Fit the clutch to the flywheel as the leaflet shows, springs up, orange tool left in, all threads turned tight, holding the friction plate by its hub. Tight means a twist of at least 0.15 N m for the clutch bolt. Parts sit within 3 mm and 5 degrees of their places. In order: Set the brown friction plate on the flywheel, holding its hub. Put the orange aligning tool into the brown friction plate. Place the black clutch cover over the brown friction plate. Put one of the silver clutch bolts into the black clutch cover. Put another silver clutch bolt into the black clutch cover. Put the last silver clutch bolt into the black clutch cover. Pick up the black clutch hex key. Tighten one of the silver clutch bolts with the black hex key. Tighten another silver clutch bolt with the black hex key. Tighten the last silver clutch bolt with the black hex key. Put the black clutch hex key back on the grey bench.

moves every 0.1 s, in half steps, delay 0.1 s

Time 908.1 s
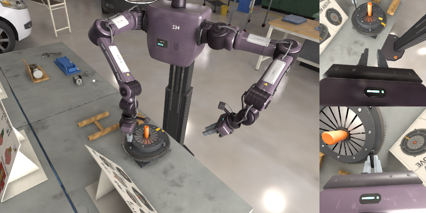C537 R474706449499600500481500402006e441589498 L562677438440574531546500589024e639592476

R500500504500438500500
R500504504500478500500
R500506502
R500506502
hold
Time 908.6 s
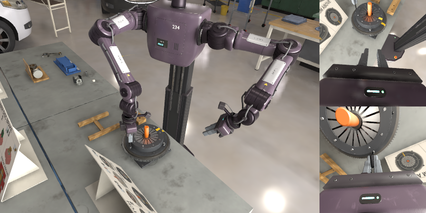C537 R474707449499600500530500405006e441589497 L562677438441574531546500589024e639592476

R498500504
hold
hold
R500500502500548500500
R500500502500596500500
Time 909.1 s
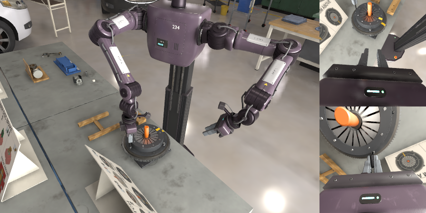C537 R474708449499600500525500403006e441589497 L562677438441574531546500589024e639592476

R498500504498610500500
R498500504498610498500
R498500502500610498500
R500500502500612500500
R500500504498612500500
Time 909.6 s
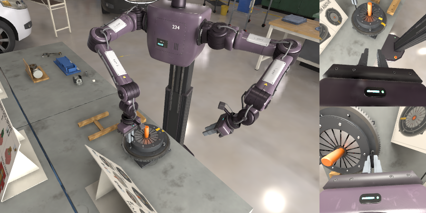C537 R474708449500600501428500431006e437599500 L562677438441574531546500589024e639592476

R498500504498610500500
R498498502500610500500
R498500502500610500500
R498500502500610500500
R498500504500610500500
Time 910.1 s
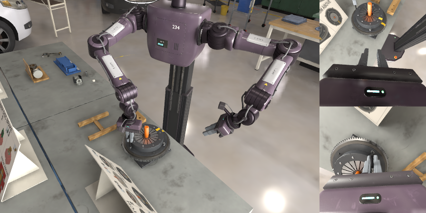C537 R474708449500600501405500530006e434608503 L562677438440574531546500589024e639592476

R498500504498612500500
R498500504500610500500e504514502
R498500502500610500500e508504495
R500500502500610502500e509496493
R500498504500610502500
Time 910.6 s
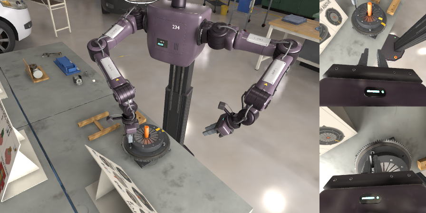C537 R474708449501600500480500598006e433614506 L562677438441574531546500589024e639592476

R498498504500612500500e506502495
R498498504500612500500e504496496
R498498504500600500500e506498495
R498492504500552500500
R498486504500498500500
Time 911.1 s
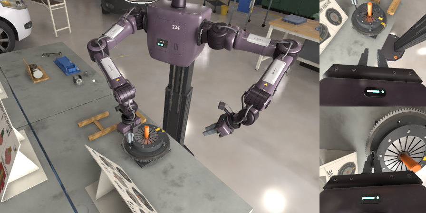C537 R474708449500600500567500574006e433614506 L562677438440574531546500589024e639592476

R500488504500444502500
R502496502500408500500
R502498502500394500500
R500498502500392500500e509468485
R500498502500392500500
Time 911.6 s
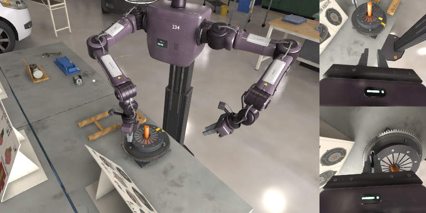C537 R474706449500600500508500600006e433609504 L562677438441574531546500589024e639592476

R498498504500392500500
R500498504500392500500
R500498504500392500500
R498498502500392500500
R498498502500392500500
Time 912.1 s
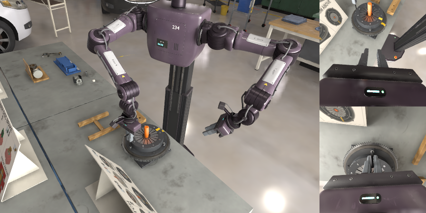C537 R474706449500600501424499565006e435601501 L562677438441574531546500589024e639592476

R500498504500392500500
R500498504500392498500
R500498502500392498500
R500498502500392500500
R500498502498392500500e515480491
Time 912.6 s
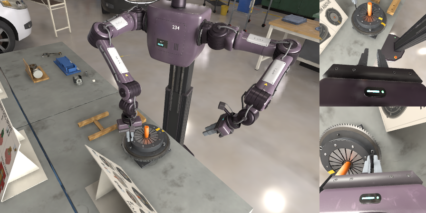C537 R474706449500600500410500457006e439593498 L562677438441574531546500589024e639592476

R500498504500392500500e506494495
R498498504500392500500e504496496
R498498504500392500500e502500498
R500498502500392500500e504498496
R500500504500400500500e508500497
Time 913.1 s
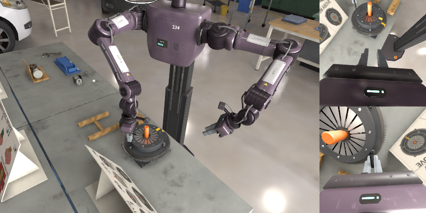C537 R474706449499600500492500400006e440589498 L562677438441574531546500589024e639592476

R500500502500438500500
R500504502500478500500
R500506504
R498506504
hold
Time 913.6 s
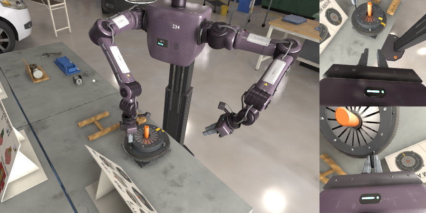C537 R474707449499600500530500405006e442589497 L562677438441574531546500589024e639592476

hold
hold
R500500504500548500500
R500500504500596500500
R498500502500610500500
R498500502500612498500
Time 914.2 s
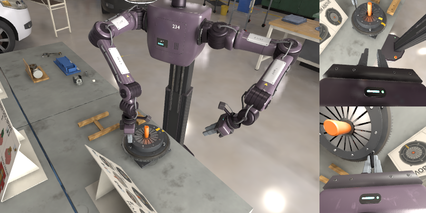C537 R474708449499600500494500400006e440593498 L562677438440574531546500589024e639592476

R498500504498612500500
R500500504498612500500
R498500502500610500500
R498500502500610500500
R498500502498610500500
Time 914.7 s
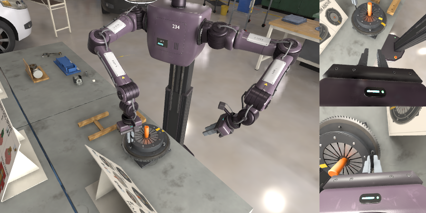C537 R474708449500600500409500458006e436603501 L562677438441574531546500589024e639592476

R498500504498612500500
R498500502500612500500
R498500502500612500500
R498500502500610500500
R498500504500612500500e502514502
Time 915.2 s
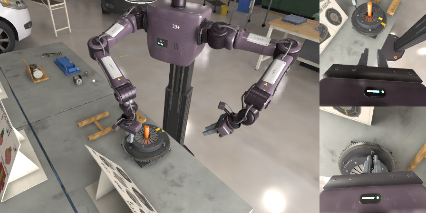C537 R474708449500600500420500560006e434612505 L562677438441574531546500589024e639592476

R498500504500612502500
R500500504500610502500e506500495
R498500504500610500500
R498498504500612500500e506500495
R498498504500612500500e507494493
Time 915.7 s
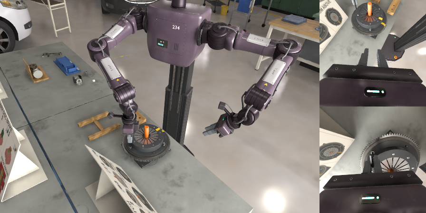C537 R474708449500600500514500599006e433615506 L562677438440574531546500589024e639592476

R500498504500606502500e508498495
R500498504500578502500
R498498504500550500500
R498498504500538500500e504498496
R498498504500536500500e507488489
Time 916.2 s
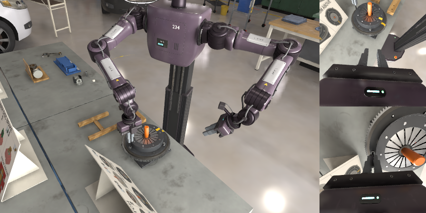C537 R474708449500600499583500556006e433615507 L562677438440574531546500589024e639592476

R498498502500536500500
R498498502500534500500
R498498502500522500500
hold
hold
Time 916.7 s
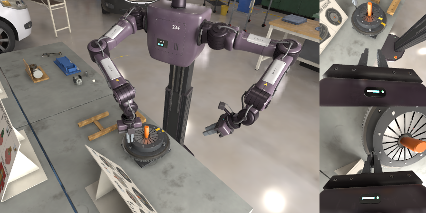C537 R474708449501600500595499530006e434615506 L562677438440574531546500589024e639592476

R498498502498512502500
R498498502498520502500
hold
hold
R498498502498488502500
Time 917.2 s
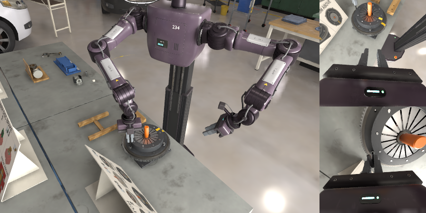C537 R474708449501600500598499522007e433616506 L562677438441574531546500589024e639592476

R498498502498470502500
R498498502500460502500
R498498504500460500500
R498494504500474500500
R500490504500488500500
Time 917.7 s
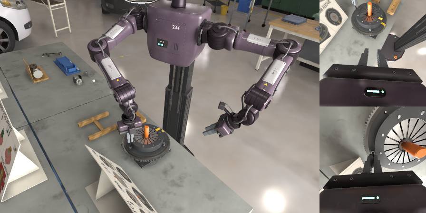C537 R474708449500600500588500547006e433614506 L562677438440574531546500589024e639592476

R500482504500484502500
R500474504500468500500
R500472504500440500500e499470492
R500472502500416500500e503460486
R502474502500404500500e503460488
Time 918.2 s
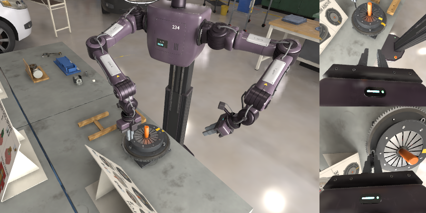C537 R474703449500600500570500572006e432609505 L562677438441574531546500589024e639592476

R504474502500402500500
R510476503500400500500
R516480499500400500500
R526486498500402500500
R539488495500402500500e536470479
